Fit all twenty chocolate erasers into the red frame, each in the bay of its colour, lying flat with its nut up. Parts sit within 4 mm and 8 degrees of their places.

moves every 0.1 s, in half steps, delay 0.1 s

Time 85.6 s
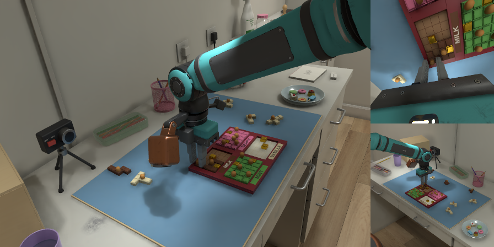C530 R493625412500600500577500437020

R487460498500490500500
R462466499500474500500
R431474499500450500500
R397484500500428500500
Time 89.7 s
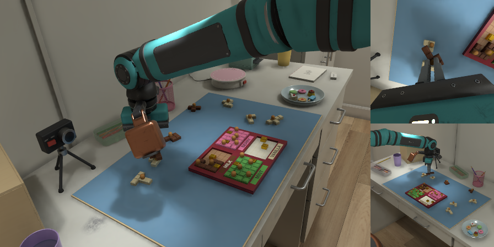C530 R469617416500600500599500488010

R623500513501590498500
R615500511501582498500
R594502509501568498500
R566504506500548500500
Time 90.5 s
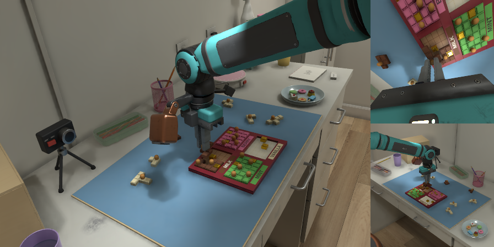C530 R498618419500600500565500424010

R501496498
hold
R501504498
R501518498
R501528498
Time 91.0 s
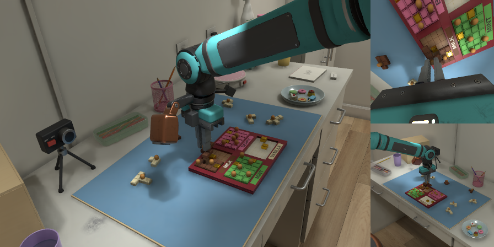C530 R498619419500600500565500424010

R500528500
R501522498
R501518498
R501514498
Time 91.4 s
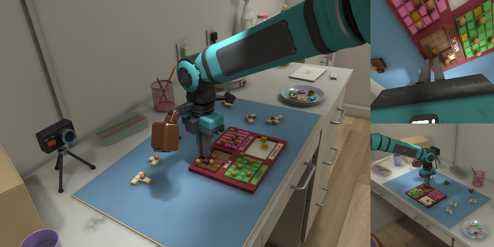C530 R498624419500600500565500424010

hold
hold
R501500498500500500510
hold
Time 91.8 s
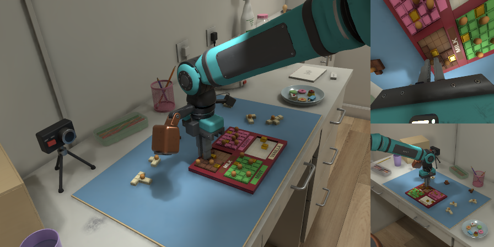C530 R498625419500600500565500424020

hold
hold
R501494498
R501482498
R500470500
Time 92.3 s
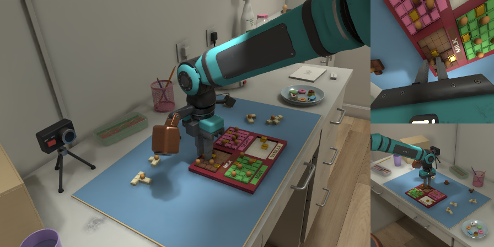C530 R498625419500600500565500424020

R495460506
R487460518
R468470542
R447480570
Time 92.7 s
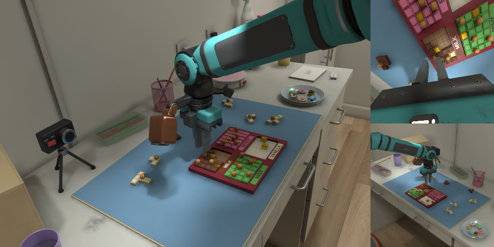C530 R495618422500600500565500424020

R427492595
R416496610
R416502608
R426506597
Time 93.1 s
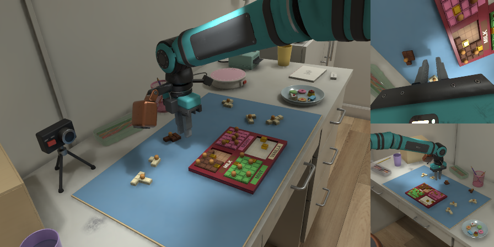C530 R481618441500600499565499424020

R445510573
R464510549
R481506524
hold
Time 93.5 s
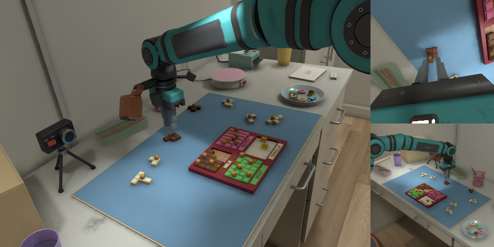C530 R473620452500600499565499424020

hold
hold
R501514498
R501528498
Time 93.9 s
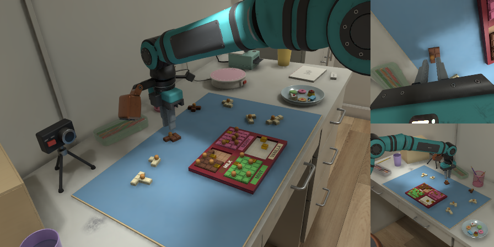C530 R473620452500600500565500424020

R501536498
R501530498
R501518498
R501510498
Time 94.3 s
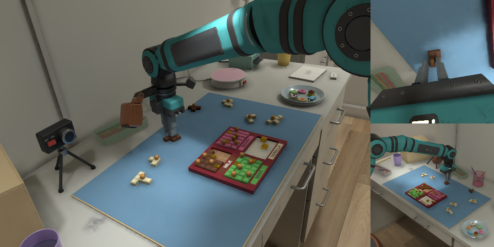C530 R473627452500600500565500424020

hold
R501500498500500500480
hold
hold
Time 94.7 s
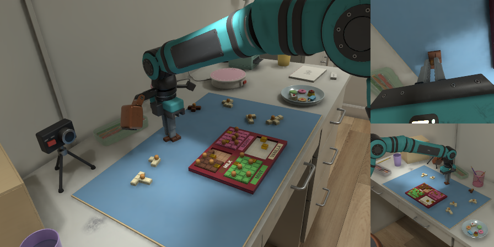C530 R473627452500600500565500424011

hold
R501496498
R501484498
R501470498502502501500
R503454495502506501500
R509448491500516500500
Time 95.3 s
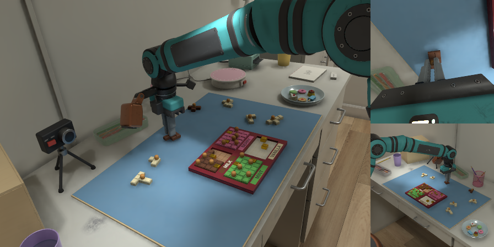C530 R473624452500600500564500424010

R521454481500540500500
R532468471500564500500
R544480462500586500500
R551490456500598500500
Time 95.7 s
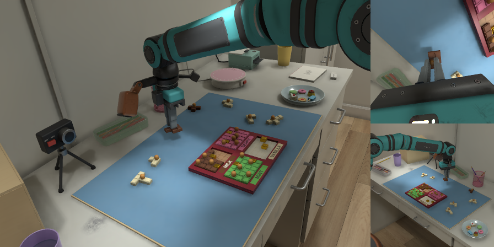C530 R477617449500600500540500408010

R554494455500606500500
R555498454500608500500
R553498453500608500500
R554496451501608498500
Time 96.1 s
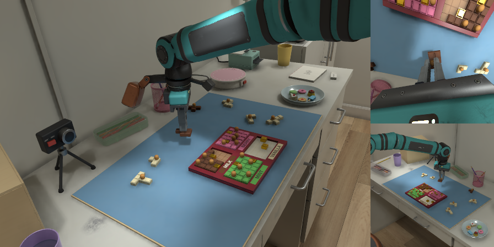C530 R485617442500600500483499402010

R554496451501608498500
R556498452501610498500
R555498454500610500500
R555498454500608500500
